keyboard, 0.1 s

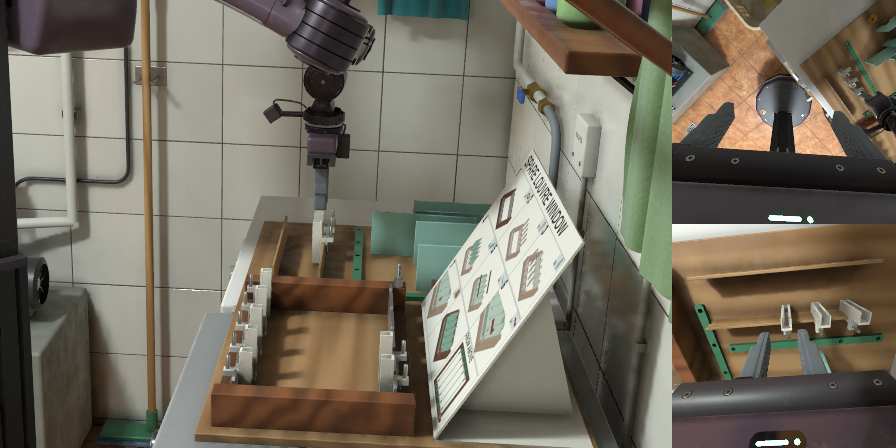R -4 539 1737, 0 100 0, 4 1 100, 30. L -143 191 2024, 0 100 0, 68 0 -74, 110. Base. Camera 669, 1 32 95, 100 -4 0

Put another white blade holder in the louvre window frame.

R> w1 L> s1
